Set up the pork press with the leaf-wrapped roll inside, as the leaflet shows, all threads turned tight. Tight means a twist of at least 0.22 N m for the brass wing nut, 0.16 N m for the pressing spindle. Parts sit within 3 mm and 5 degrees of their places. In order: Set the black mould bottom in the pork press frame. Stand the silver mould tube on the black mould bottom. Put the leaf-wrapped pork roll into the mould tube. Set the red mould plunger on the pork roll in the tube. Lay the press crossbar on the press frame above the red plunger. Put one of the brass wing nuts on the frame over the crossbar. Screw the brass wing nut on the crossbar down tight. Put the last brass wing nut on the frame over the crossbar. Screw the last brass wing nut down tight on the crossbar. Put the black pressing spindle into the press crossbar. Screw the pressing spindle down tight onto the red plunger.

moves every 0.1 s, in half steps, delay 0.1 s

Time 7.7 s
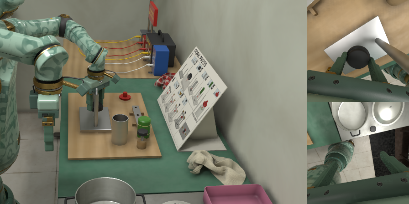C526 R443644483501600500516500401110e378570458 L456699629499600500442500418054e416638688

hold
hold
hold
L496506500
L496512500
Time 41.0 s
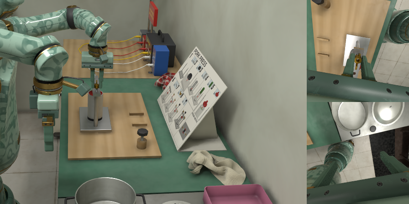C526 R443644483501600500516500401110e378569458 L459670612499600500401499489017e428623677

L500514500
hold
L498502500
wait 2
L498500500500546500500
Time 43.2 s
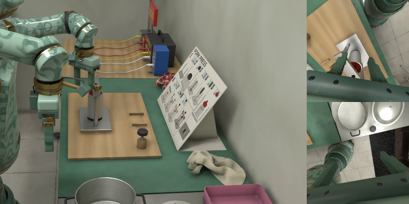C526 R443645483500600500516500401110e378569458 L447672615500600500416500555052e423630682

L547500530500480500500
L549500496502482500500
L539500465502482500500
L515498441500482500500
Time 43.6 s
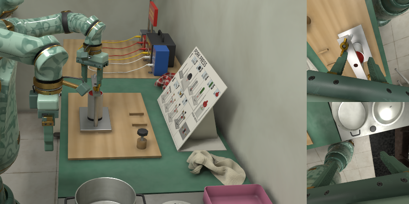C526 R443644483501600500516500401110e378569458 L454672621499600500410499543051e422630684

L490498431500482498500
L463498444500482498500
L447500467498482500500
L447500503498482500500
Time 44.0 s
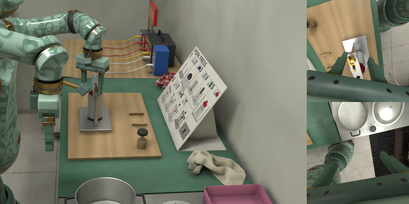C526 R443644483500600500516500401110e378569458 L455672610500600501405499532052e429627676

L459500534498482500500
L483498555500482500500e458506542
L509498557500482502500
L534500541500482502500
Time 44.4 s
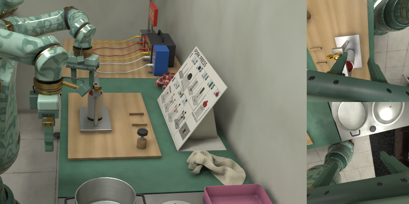C526 R443644483501600500516500401110e378569458 L446672614500600500401500517052e423626682

L549500515500482500500
L548500478502482500500
L537498449502480500500
L512498435500480498500
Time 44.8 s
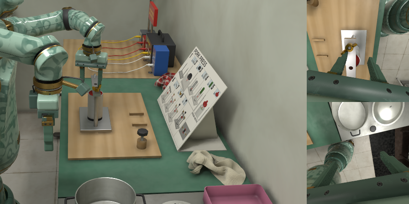C526 R443644483501600500516500401110e378569458 L453672619499600500400499506051e424626682

L486500432500482498500
L460500454498482498500
L447498483498482500500
L452498520498482500500
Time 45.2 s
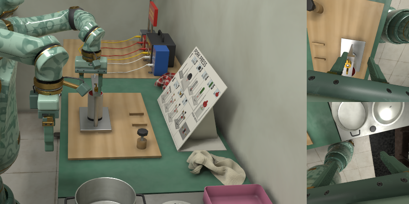C526 R443645483500600500516500401110e378569458 L453672606500600501400500490052e431623674

L466498547500482500500
L493498558500482502500
L517500554500482502500
L540500528500482500500e493508507
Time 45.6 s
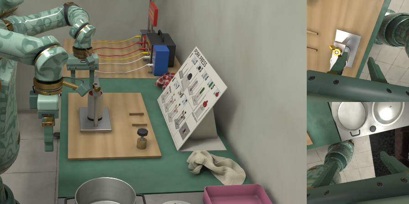C526 R443644483501600500516500401110e378569458 L446671613500600500403500477052e424621681

L553500497502482500500e520504484
L549500464502482500500e542498458
L536500441500482500500
L508498434500482498500
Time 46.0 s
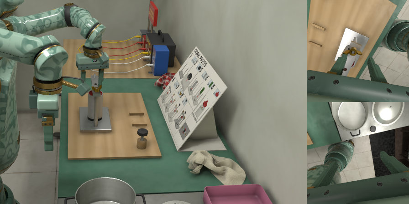C526 R443644483501600500516500401110e378569458 L455672613499600501406499465052e426622679

L481498442500482498500
L457498470500482498500
L446498501498482500500
L453498534498482500500
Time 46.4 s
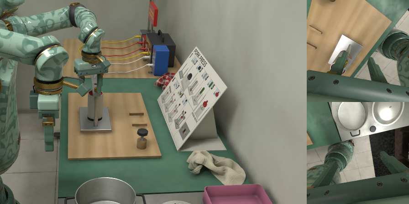C526 R443645483500600500516500401110e378569458 L453672603500600501412500453052e432618671

L471500554500482500500
L499500554500482502500
L528498543500480502500
L551498513500480500500
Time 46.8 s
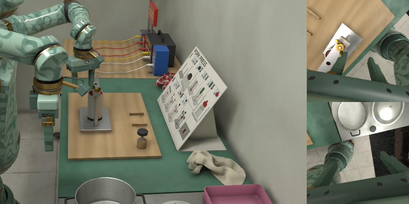C526 R443644483501600500516500401110e378570458 L447672611500600500419500442052e425617680

L560500485502482500500
L548500458502482500500
L531500447500482498500
L516500477
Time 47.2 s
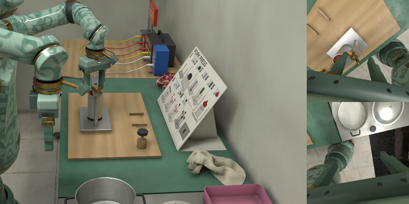C526 R443644483501600500516500401110e378570458 L457672610498600501428499431052e428617675

L506502519e491512515
L496504540e479518530
L491504535500500500500
L492502519
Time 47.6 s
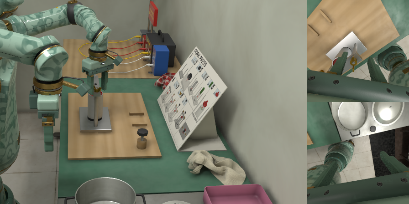C526 R443644483501600500516500401110e378569458 L459672610500600500431500428052e429618675

hold
hold
hold
hold
hold
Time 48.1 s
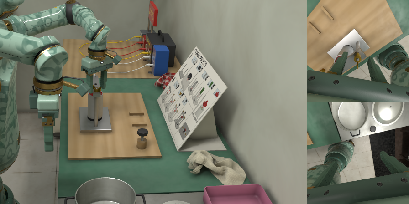C526 R443644483501600500516500401110e378569458 L458672612499600500431500428052e427618677

L500498500500500500460
L500498500500500500460
L498500500500500500460
L498500500500500500490
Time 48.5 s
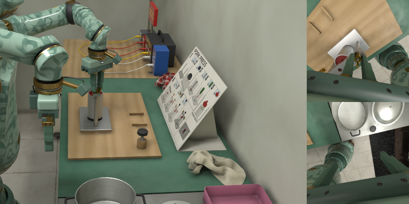C526 R443644483501600500516500401110e378569458 L459672612499600501431500428019e427618677

hold
hold
L498500500500522500500
L498500500500564500500
L498500500500598500500
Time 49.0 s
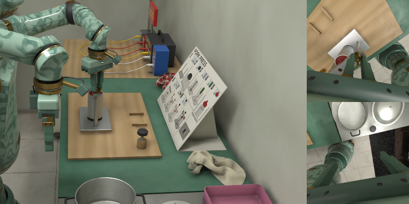C526 R443644483501600500516500401110e378569458 L459672612500600501427500431017e427619677

L498500500500608500500
L498500500500610500500
L498502498500610500500e506544497
L498502498500602500500
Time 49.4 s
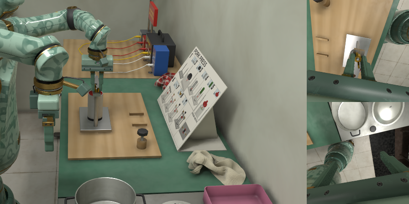C526 R443645483500600500516500401110e378569458 L459672613500600500400500498016e428625678

L498502498500590500500
L498502500500578500500
L498502500500574500500
L498502500500560500500
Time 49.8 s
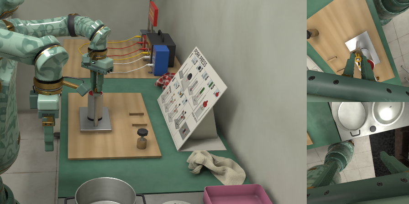C526 R443644483501600500516500401110e378569458 L459672612500600501419500558017e429632677

L498502500500534500500e502520496
hold
hold
hold
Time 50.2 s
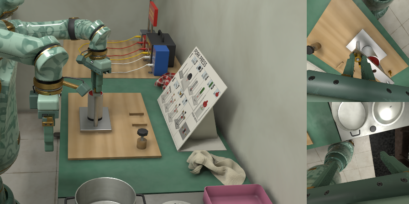C526 R443645483500600500516500401110e378570458 L459672612500600500436500577017e429635676

L498502500500504500521
hold
hold
hold
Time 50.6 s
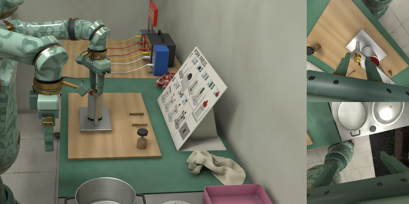C526 R443644483501600500516500401110e378570458 L458673612500600500437499578038e429635676

L503482506500498500500
L510456521500492500500
L526458549500486500500
L543494580500484500500
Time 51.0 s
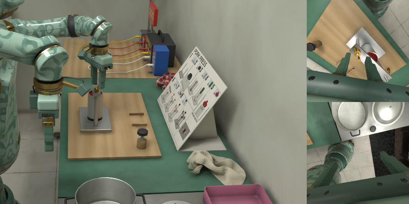C526 R443644483501600500516500401110e378570458 L460667615500600500435500576038e429632677

L555528603500484500500
L556544612500486500500
L542550614500484500500e459550530
L521554616500484498500e449550533
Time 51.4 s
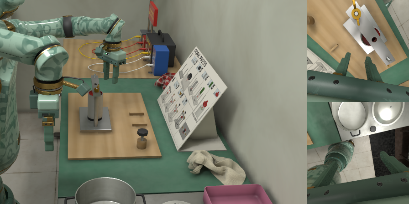C526 R443644483501600500516500401110e378570458 L471673636499600500427499568038e422635684

L493556616502482498496e436542540
L466556611502482498500e419534547
L440554603502484500500
L421548593500484500500
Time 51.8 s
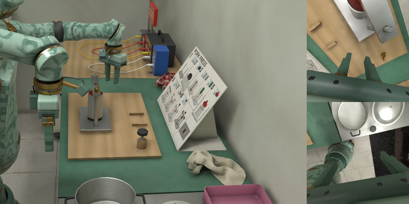C526 R443645483500600500516500401110e378570458 L468685659500600500419500558034e409644692

L412550582500484500500
L413556578502484500500
L430562562502486500500
L459566536500490500500
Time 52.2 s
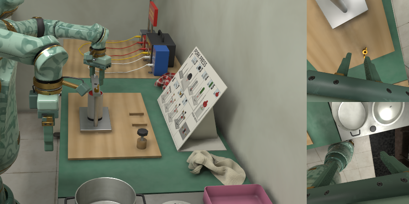C526 R443644483501600500516500401110e378570458 L453694675500600500413500550034e386645701

L482554516500494500500
L495526506500496500500
hold
hold
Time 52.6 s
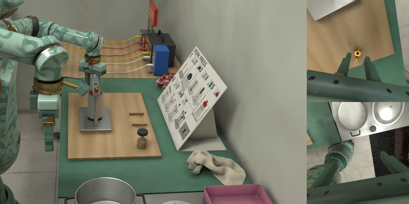C526 R443644483500600500516500401110e378570458 L447705680500600500411500545034e379644702

L498516498
L500536498500498500500
L500542498
L500536498
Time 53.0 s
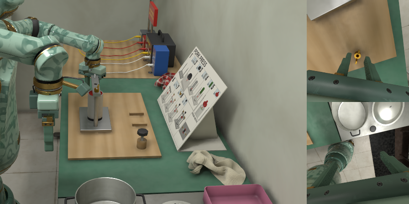C526 R443644483501600500516500401110e378570458 L447709680500600500410500544034e379646702

L500522500
L500510500500500500475
hold
hold
